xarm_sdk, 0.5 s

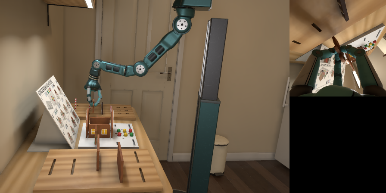R 562 100 96, -20 50 -84, -69 54 49, 4, tips 0 -8 151, 14 8 153, -6 4 152. Base. Camera 64 1557 513, 12 -97 -22, -99 -14 7
arm.set_servo_cartesian([561.6, 99.9, 95.5, 149.9, 13.7, -135.7])
arm.set_gripper_position(23)
arm.move_thumb(0.0, -7.8, 151.0)
arm.move_index(13.7, 7.9, 153.0)
arm.move_middle(-6.4, 3.7, 151.6)
base.move(0.0, 0.0, 0.0)

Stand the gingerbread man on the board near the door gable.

arm.set_servo_cartesian([462.5, 171.3, 102.1, 144.3, 15.7, -136.8])
arm.set_gripper_position(0)
arm.move_thumb(0.0, -0.3, 147.1)
arm.move_index(-1.9, -0.8, 144.3)
arm.move_middle(5.4, -3.6, 143.6)
